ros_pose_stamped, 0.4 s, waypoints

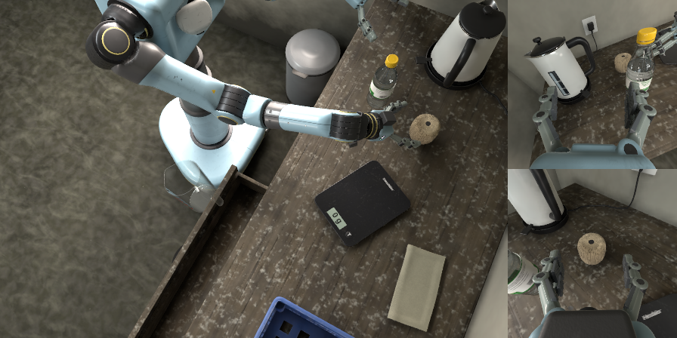R 752 15 985, 61 60 -52, 70 -71 0, 94. L 585 247 1055, 93 -21 -29, -29 -91 -28, 104. Camera 706 -618 2099, -22 28 -93, 87 48 -7
right_pose: {position: {x: 0.7521, y: 0.0147, z: 0.9850}, orientation: {x: -0.806, y: -0.331, z: -0.454, w: 0.188}}
right_gripper: {position: 0.0940}
left_pose: {position: {x: 0.5855, y: 0.2465, z: 1.0554}, orientation: {x: -0.776, y: 0.207, z: -0.595, w: 0.024}}
left_gripper: {position: 0.1040}

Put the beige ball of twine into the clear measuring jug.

right_pose: {position: {x: 0.7723, y: 0.0373, z: 0.9529}, orientation: {x: -0.808, y: -0.326, z: -0.455, w: 0.184}}
